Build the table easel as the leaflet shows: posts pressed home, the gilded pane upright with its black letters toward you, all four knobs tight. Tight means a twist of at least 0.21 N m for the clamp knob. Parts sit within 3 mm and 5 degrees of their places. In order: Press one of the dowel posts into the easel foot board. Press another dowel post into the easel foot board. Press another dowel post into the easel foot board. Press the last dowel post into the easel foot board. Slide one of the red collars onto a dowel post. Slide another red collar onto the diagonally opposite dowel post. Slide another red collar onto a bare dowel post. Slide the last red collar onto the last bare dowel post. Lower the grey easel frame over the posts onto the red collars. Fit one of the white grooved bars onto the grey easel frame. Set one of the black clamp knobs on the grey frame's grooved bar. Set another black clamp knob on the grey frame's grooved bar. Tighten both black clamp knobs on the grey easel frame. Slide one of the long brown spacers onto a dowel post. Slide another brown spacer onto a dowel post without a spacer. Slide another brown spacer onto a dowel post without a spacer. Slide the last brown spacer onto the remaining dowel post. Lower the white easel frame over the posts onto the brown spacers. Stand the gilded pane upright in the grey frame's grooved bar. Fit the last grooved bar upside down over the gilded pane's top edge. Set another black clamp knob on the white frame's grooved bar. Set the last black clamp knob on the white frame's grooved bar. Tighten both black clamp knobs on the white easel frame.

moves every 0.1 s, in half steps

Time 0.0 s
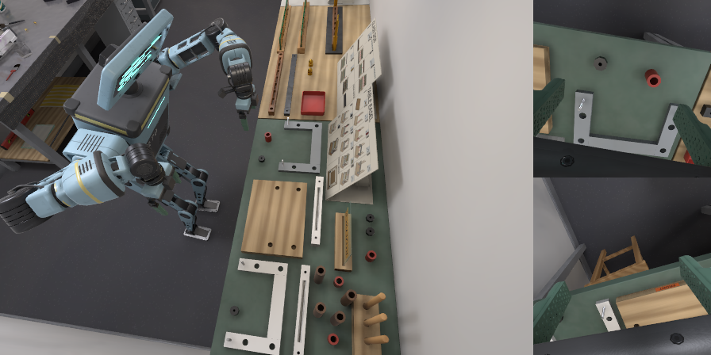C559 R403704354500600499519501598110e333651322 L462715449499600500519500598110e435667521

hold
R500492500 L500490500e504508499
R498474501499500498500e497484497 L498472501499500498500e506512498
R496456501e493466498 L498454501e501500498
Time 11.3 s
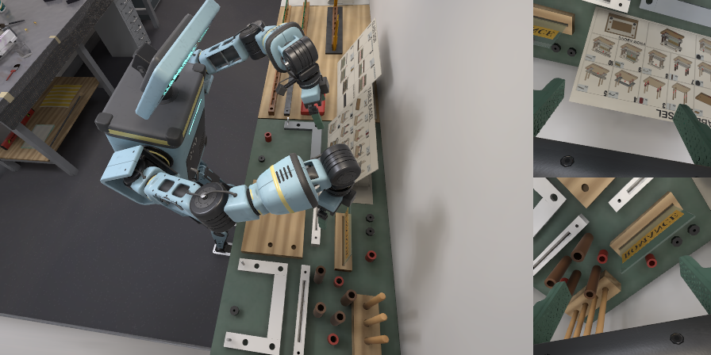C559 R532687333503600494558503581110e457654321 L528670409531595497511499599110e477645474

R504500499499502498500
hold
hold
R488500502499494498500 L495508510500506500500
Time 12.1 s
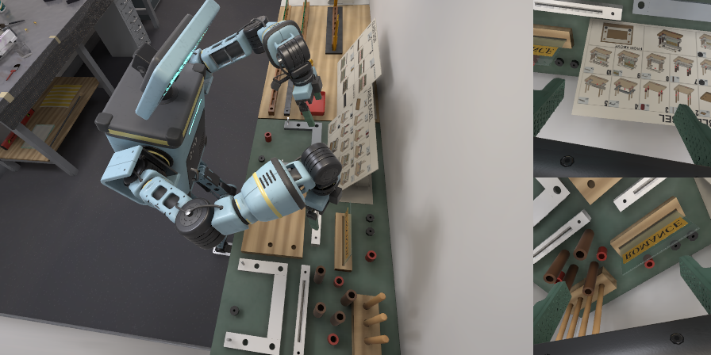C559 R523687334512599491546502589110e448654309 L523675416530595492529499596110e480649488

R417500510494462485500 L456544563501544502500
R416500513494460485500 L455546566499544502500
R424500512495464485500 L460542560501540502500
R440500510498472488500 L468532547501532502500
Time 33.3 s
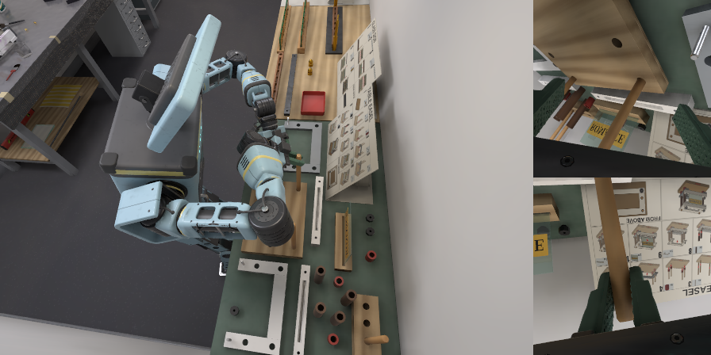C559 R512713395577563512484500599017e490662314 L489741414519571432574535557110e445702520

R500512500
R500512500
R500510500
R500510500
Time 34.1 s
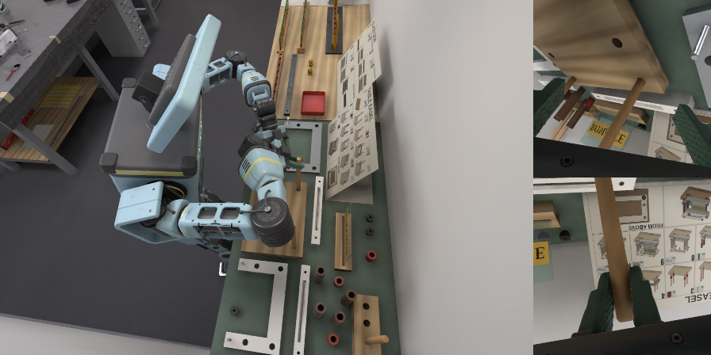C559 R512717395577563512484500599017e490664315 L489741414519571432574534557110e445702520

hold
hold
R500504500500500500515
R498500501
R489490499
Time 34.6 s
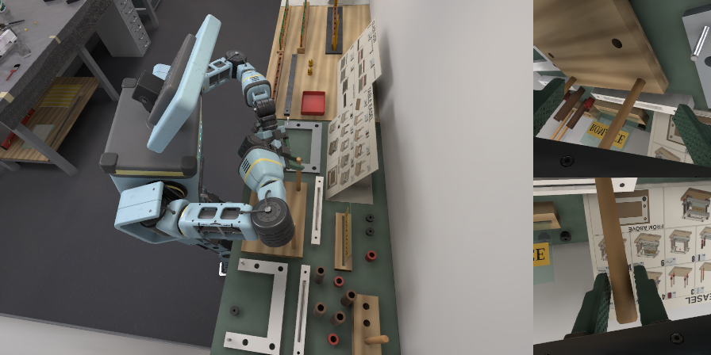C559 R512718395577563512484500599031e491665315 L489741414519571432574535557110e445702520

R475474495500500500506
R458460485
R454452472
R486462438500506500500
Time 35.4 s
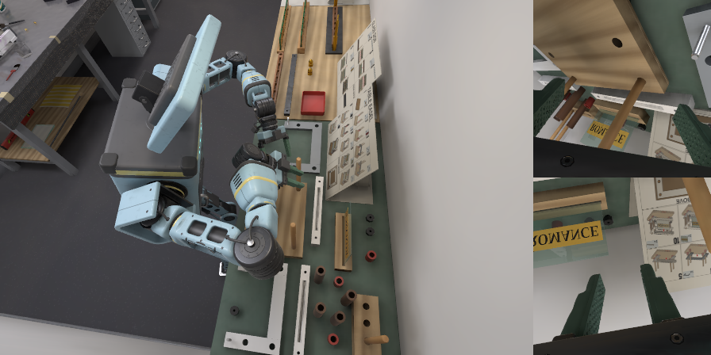C559 R513707368577564499501500600037e482660292 L489741414519571432574535557110e445702520

R552494380499546504500e465502438
R552494380501546504500e464502444
R551496378501546504500
R549496379502548506500
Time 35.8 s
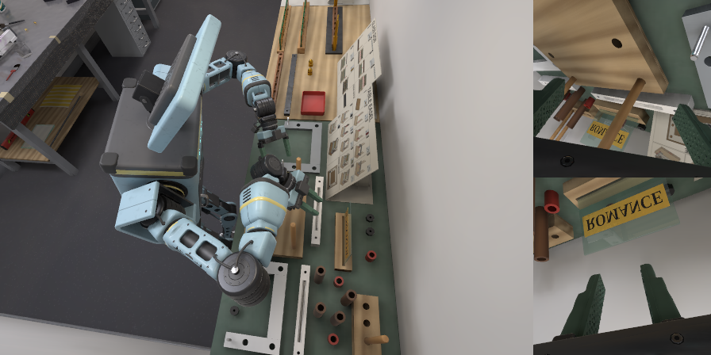C559 R523706345571567477531500595037e474661279 L489741414519571432574535557110e445702520

R548492381502548506500
R549494383503546503500
R549496383503546503500
R549494383503546503500e488502487
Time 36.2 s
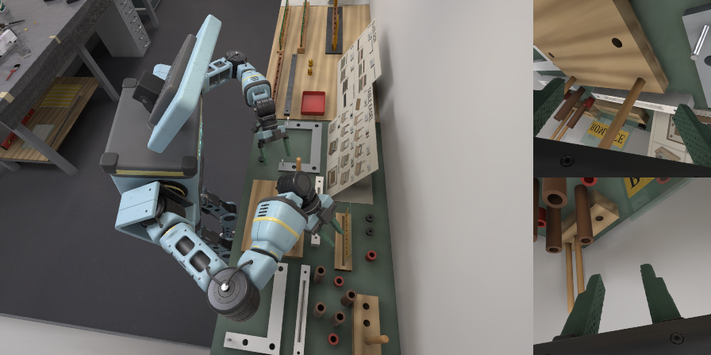C559 R536704315553570453566500575037e469664272 L489741414519571432574535557110e445702520

R547494384503546503500e494498495
R547492386502546501500
R547496386502546501500
R546494390502546501500
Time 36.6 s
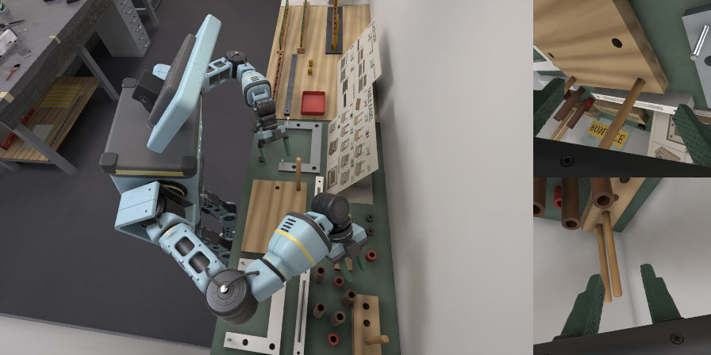C559 R546703290532573440588500547037e469664272 L489741414519571432574535557110e445702520

R544494397504544501500
R539496413504536501500
R529496431502528499500
R520496454500518500500
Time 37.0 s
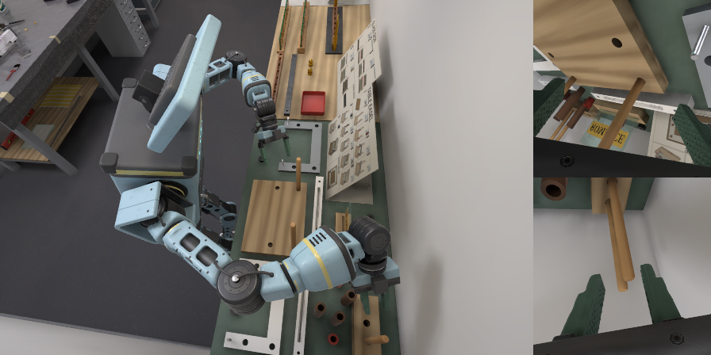C559 R554702270513575436598500520037e474665278 L489741414519571432574535557110e445702520

R513498475500510500500
R508498491
hold
hold
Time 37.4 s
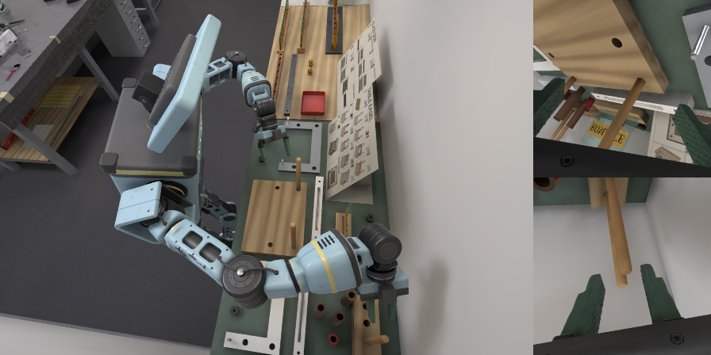C559 R556702267510576435599501515037e476665280 L489741414519571432574535557110e445702520

hold
R502510491
R503522482
R504534472
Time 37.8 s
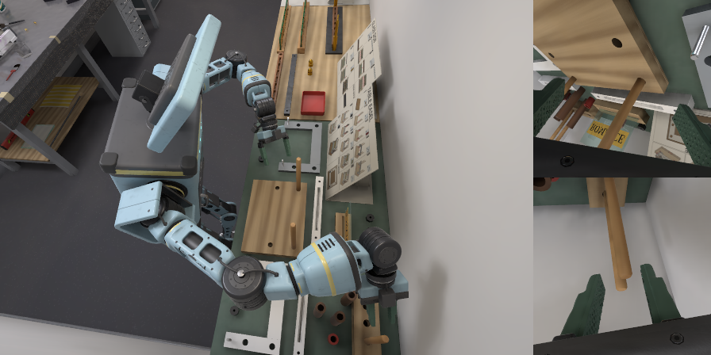C559 R556704265510575435599501516037e476666279 L489741414519571432574535557110e445702520

R507540467
R507540467
R504536472
R505532474
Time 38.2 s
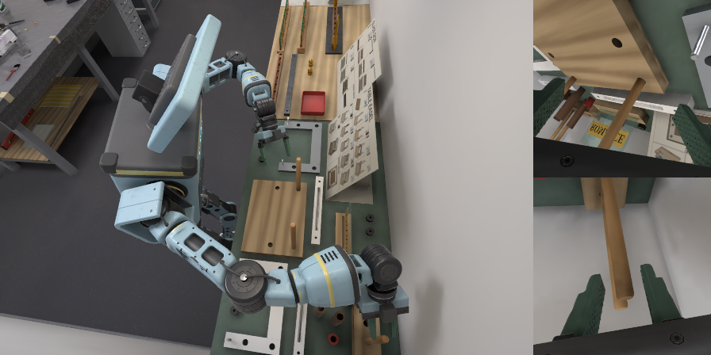C559 R558713258510576435599501516037e476670278 L489741414519571432574535557110e445702520

R503530474
R503524480
R502518487
R502510493
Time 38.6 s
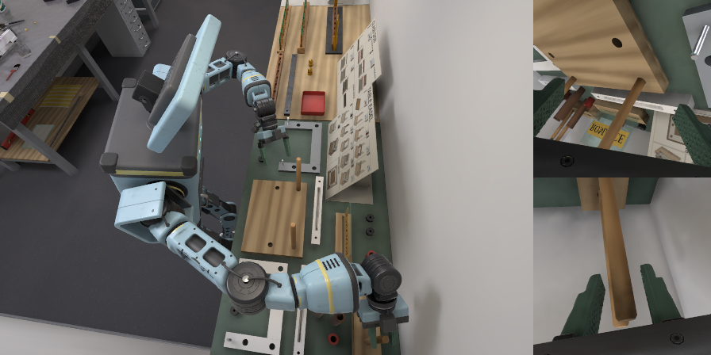C559 R558719253510576435599501516037e476673278 L489741414519571432574535557110e445702520

hold
hold
R500498500500502500462
hold
hold
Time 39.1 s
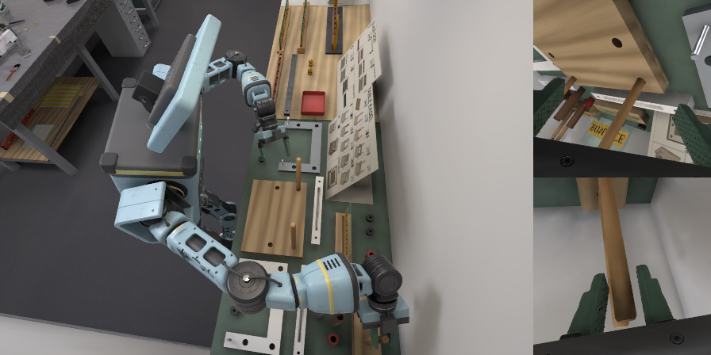C559 R558718253509576435599501515022e476673278 L489741414519571432574535557110e445702520

hold
hold
hold
R500498500
R500484500500498500500
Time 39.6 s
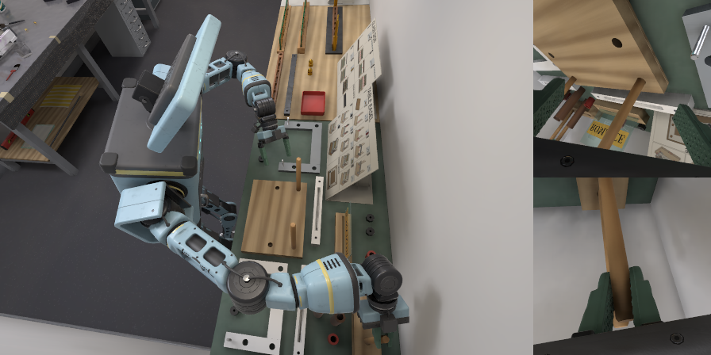C559 R558718253509576435599501515017e476673278 L489741414519571432574535557110e445702520

R500464500
R499436502
R500414508
R501402531500498500500
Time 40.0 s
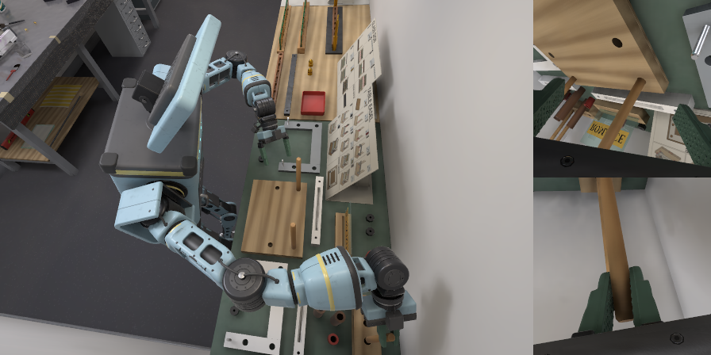C559 R558702255510576435599501516017e476668279 L489741414519571432574535557110e445702520

R498402555500492500500
R499402573498482501500
R500402585500472500500
R502404591500460500500
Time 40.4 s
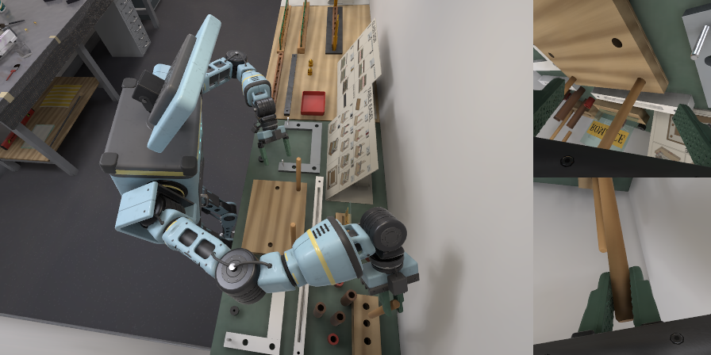C559 R558681271521575438595501532017e475658281 L489741414519571432574535557110e445702520

R500408592500448500500e480452497
R495418595500440500500
R488432600500434500500
R479452604500430500500
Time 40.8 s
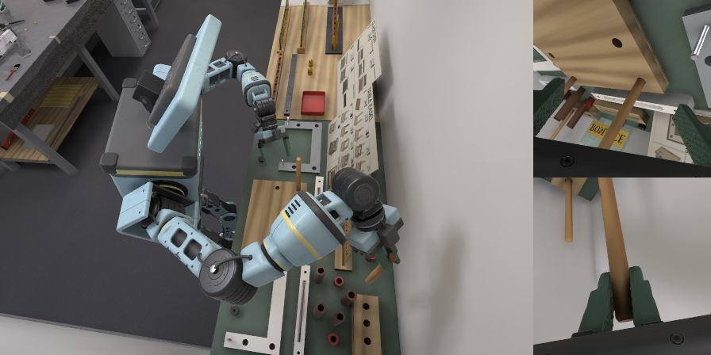C559 R556664293547575453570502572017e469650279 L489741414519571432574535557110e445702520

R472472609501430502500
R460494610501430502500
R450512611502430499500
R440532612502432499500
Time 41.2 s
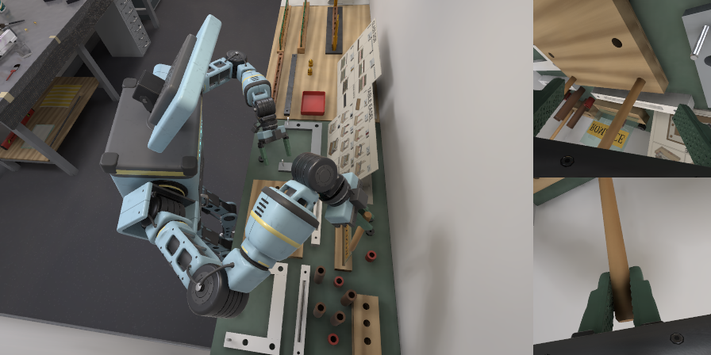C559 R546664317564575482524502597017e464651273 L489741414519571432574535557110e445702520

R435544611501432502500e480522468
R433552610501434502500e485524477
R428552609502434501500e488522481
R428554609502434501500
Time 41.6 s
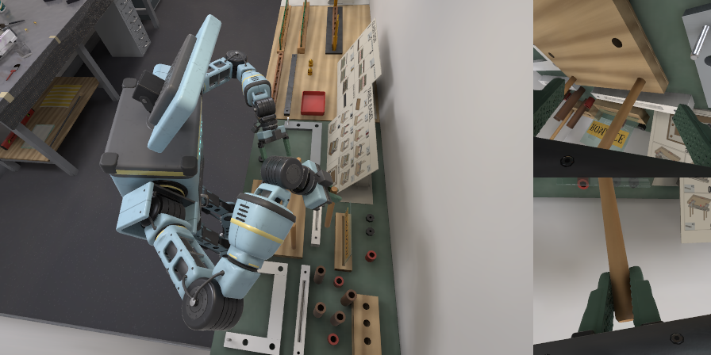C559 R531674341564576514475503597017e461656267 L489741414519571432574535557110e445702520

R426554608501434502500
R426554608501434502500
R424554608501436502500
R424554608501436502500e526514517
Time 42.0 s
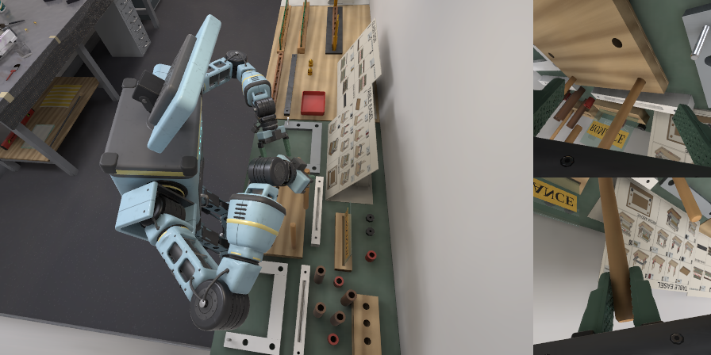C559 R514686364549577542432504573017e463660268 L489741414519571432574535557110e445702520

R423552606501438502500
R423552605502446501500
R424552602502456501500
R429550596501468502500e551504560
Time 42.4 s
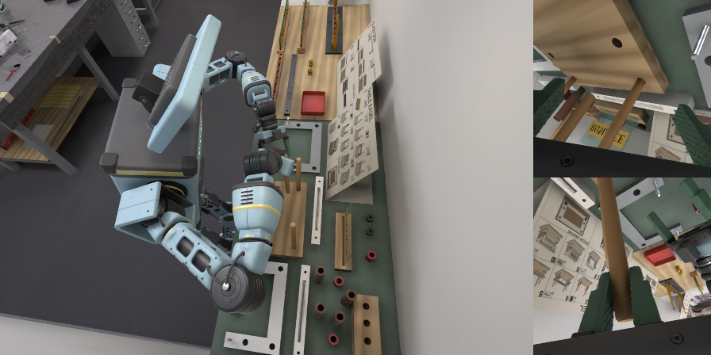C559 R497697386529577557410503543017e472663276 L489741414519571432574535557110e445702520

R435550588501478502500e549500567
R453552566501488502500
R470552540
R486542517
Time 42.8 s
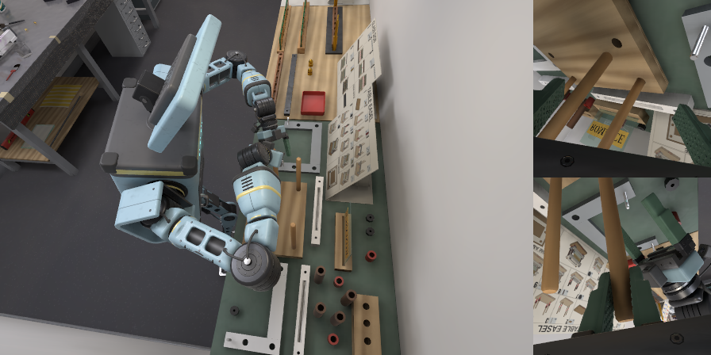C559 R488708399524577559407502535017e481665288 L489741414519571432574535557110e445702520

R495532504
R500516500
hold
hold
R502502499
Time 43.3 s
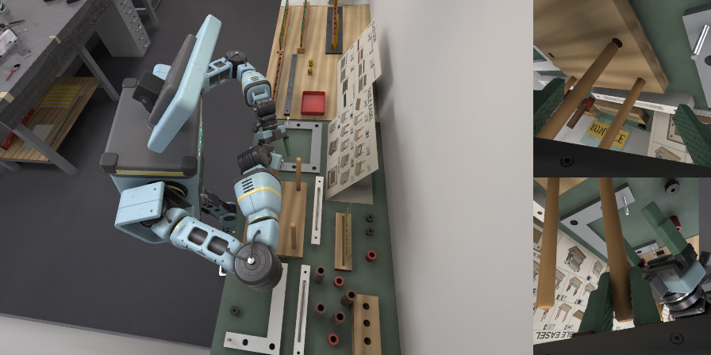C559 R488711399524577559407502536017e482667289 L489741414519571432574535557110e445702520

R501506498
R501510498
R500512500
R500512500
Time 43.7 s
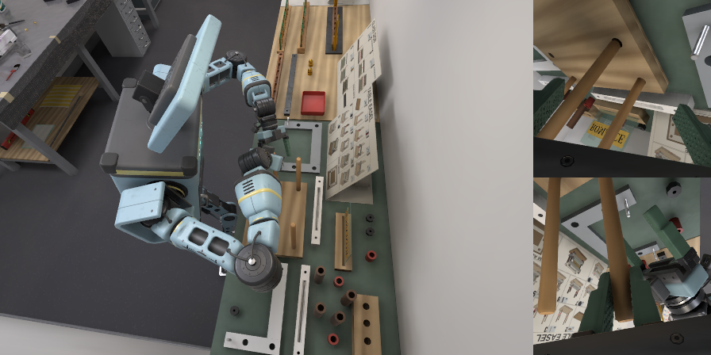C559 R488713399524577559407502536017e482669288 L489741414519571432574535557110e445702520

R500510500
R500510500
R500512500
R500512500
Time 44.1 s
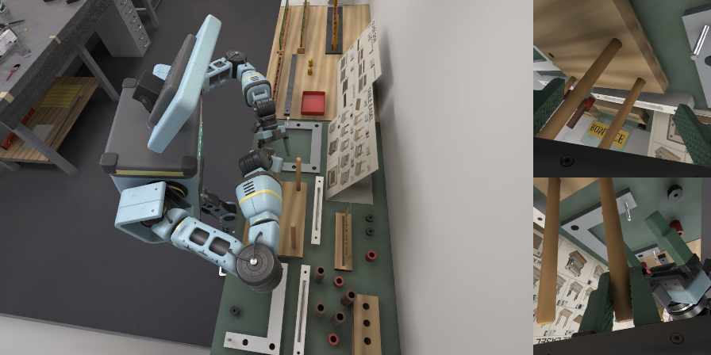C559 R488716399524577559407502536017e482670288 L489741414519571432574535557110e445702520

R500510500
R500510500
R500510500
R500512500
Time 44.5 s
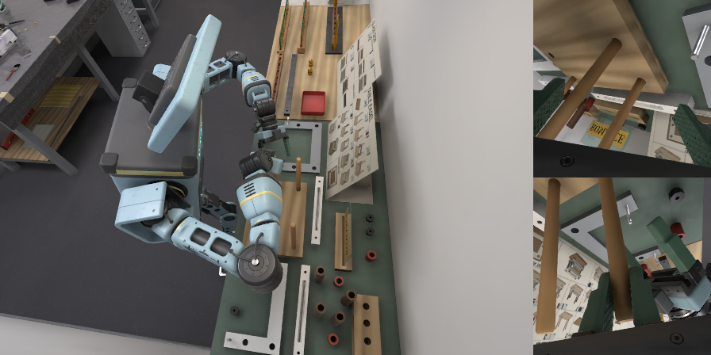C559 R488718399524577560407502536017e483672289 L489741414519571432574535557110e445702520

R500512500
R500508500
hold
hold
R500500500
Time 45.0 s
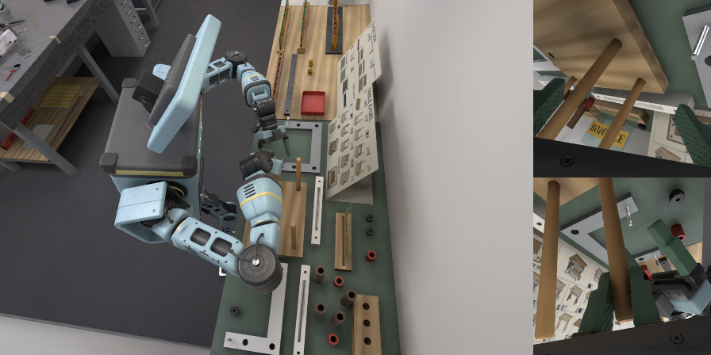C559 R488719399524577560407502536017e483673289 L489741414519571432574535557110e445702520

hold
hold
hold
R500500500500500500515
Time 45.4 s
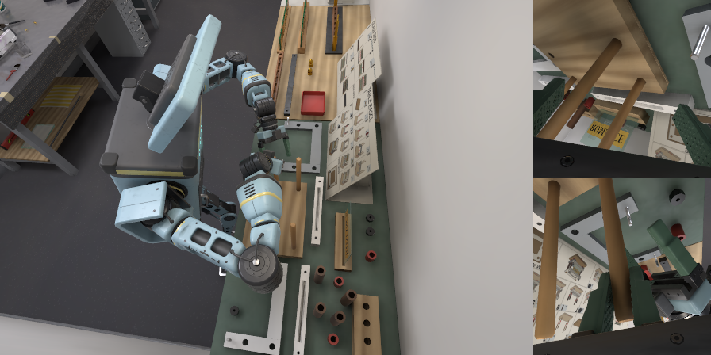C559 R488719399524577560407502536017e483673289 L489741414519571432574535557110e445702520

hold
hold
hold
R499496496 L499496504502500499500
R496482487 L499486517506500500500
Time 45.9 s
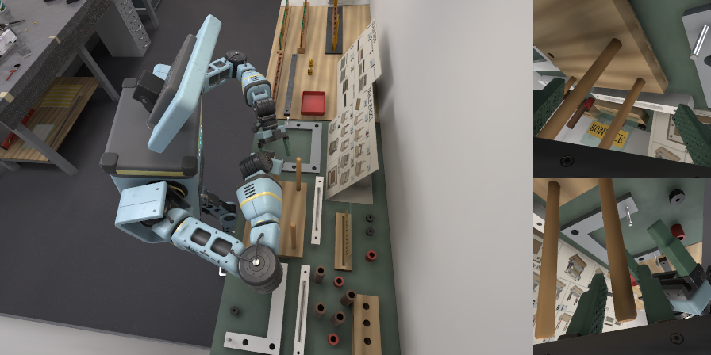C559 R488719399524577560407502536032e483672288 L489741414519571433574534558110e445701520

R492466473500500500506 L498468534511500503500
R491448455 L496448556521500506500
R504438436500502500500 L495436568525500507500
R539444420500510500500 L497438566525500505500
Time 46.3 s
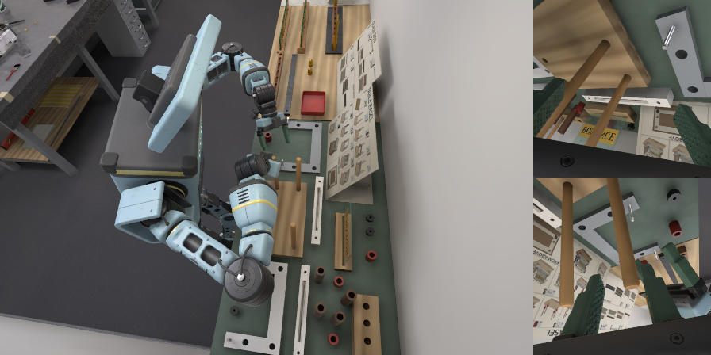C559 R487708389525577559407502536038e475668278 L489730425517580443573528562110e442693524

R569456410500522500500e438492433 L498452555520500504500
R587462405500536500500e444494444 L499468538514502504500
R592464404500550500500e455496461 L500480521507502504500
R594464401500562500500e465492473 L500492508
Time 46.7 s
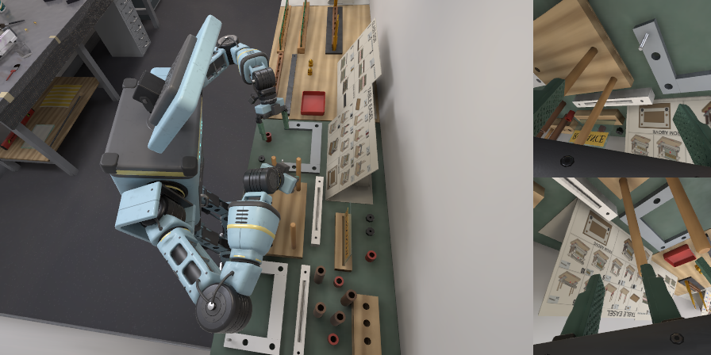C559 R505699369539577551419502559038e463667266 L488722434514586452573524564110e441687526

R593460399500568500500 L501496502502500499500
R589466398500570500500
R586470397498572501500
R581474392498572501500
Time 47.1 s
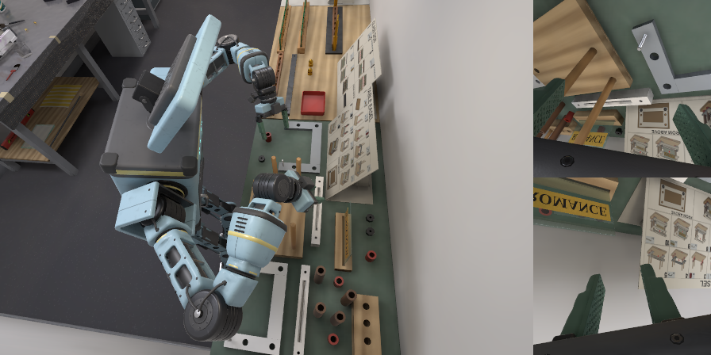C559 R524691346559576525460502591038e459665263 L488722434514587453573523564110e441686526

R573482388499572498500e499488502
R566490384499572498500e501490504
R558498380498572499500e506494507
R551510376498572501500e508500506 L500502500
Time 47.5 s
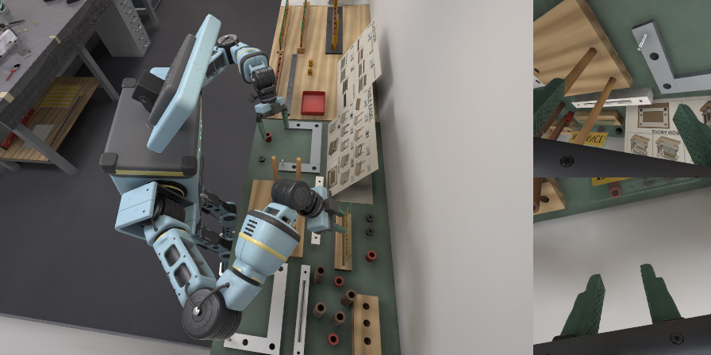C559 R539689321564576491512501599038e459663263 L488722434514587453573523564110e441686526

R544514374499572498500e508502506
R537522372498572499500e510508505
R530526370498572501500e513506509
R528532369498572501500
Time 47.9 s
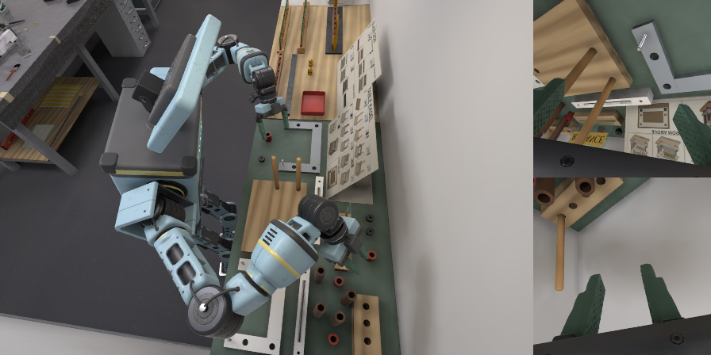C559 R546692297554576463556501583038e461664265 L488722434514587453573523564110e441686526

R526530371498570499500
R525530376498570499500
R522528385498566499500
R517524403498556499500
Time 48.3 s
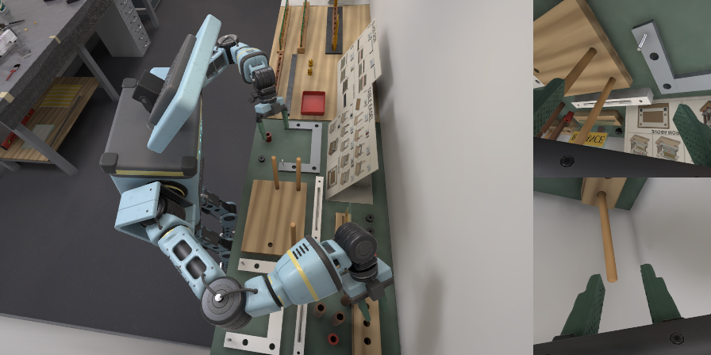C559 R553699266524576439592501538038e467666270 L488722434514587453573523565110e441686526

R514518427498542499500
R511512453498528499500
R507506475500516500500
R505502490
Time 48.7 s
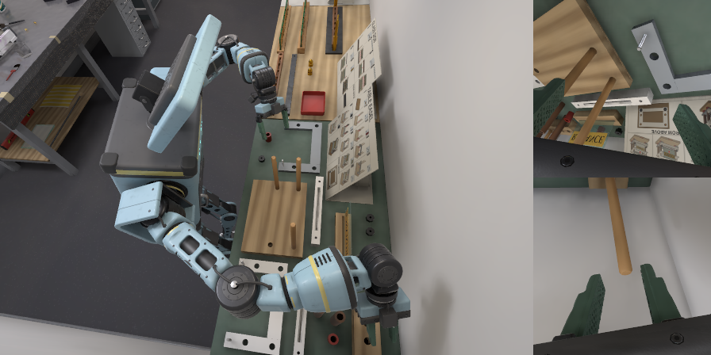C559 R555702254509576436599501515038e473668275 L488722434514587453573523565110e441686526

hold
R500502500498500499500
hold
R500500500
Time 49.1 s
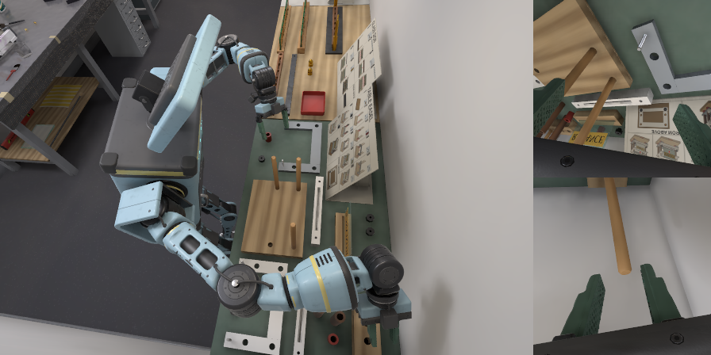C559 R555702254510575435599500515038e473668275 L488722434514587452573523564110e441686526

R501502498
R502512491
R503524480
R503536470
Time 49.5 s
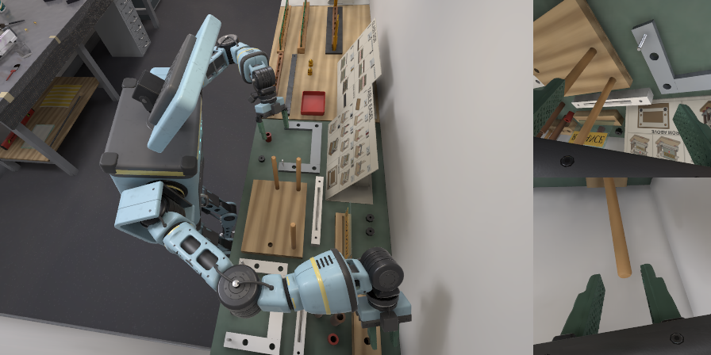C559 R555704253510575435599500515038e473669275 L488722435514587452573523564110e441686526

R504542465
R505538469
R505534474
R505532474
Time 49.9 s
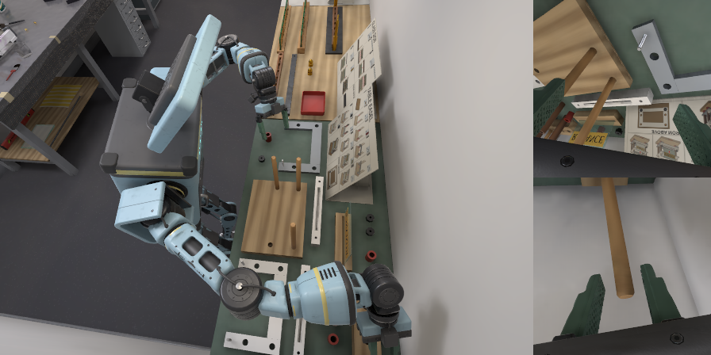C559 R556713245509575435599501515038e473673275 L488722434514587453573523564110e441686526

R503530476
R503522482
R503514489
R503506495
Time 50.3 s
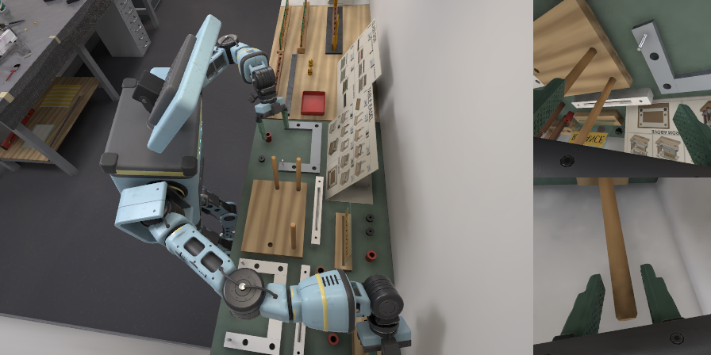C559 R557718241509575435599501515038e474675275 L488722434514587453573523564110e441686526

hold
hold
R498500501500500500462
hold
